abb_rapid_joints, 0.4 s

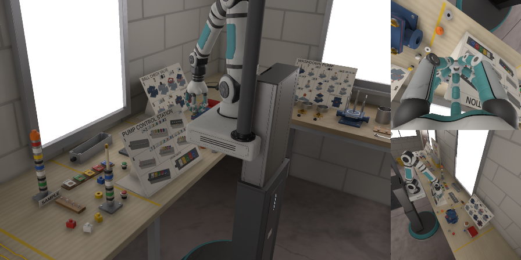R joints 31 2 144 -1 34 -95, 329 -161 1031, 0 -1 -100, 43 90 -1, 25, tips 0 -20 147, 20 -7 146, 12 17 147, -12 17 146, -18 -6 146. Torso joints 778. Base. Camera -506 1332 1744, 44 -79 -43, -86 -51 4
MoveAbsJ [30.6,2.3,143.7,-0.8,33.6,-94.7], vmax, fine, tool0;
g_MoveTo 25.4;
Set_thumb [0.0,-20.2,146.5];
Set_index [19.6,-6.6,146.1];
Set_middle [12.0,17.3,146.5];
Set_ring [-12.0,17.0,146.4];
Set_little [-17.8,-5.6,145.9];
Set_torso [778.0];
Set_base [0.0,0.0,0.0];

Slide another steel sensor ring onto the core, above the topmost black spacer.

MoveAbsJ [13.6,-4.7,143.3,-0.1,41.4,-83.2], vmax, fine, tool0;
g_MoveTo 11.0;
Set_thumb [0.0,-3.3,137.2];
Set_index [-1.5,1.2,133.1];
Set_middle [-1.1,-2.5,132.6];
Set_ring [1.9,-2.1,132.5];
Set_little [2.2,0.4,133.9];
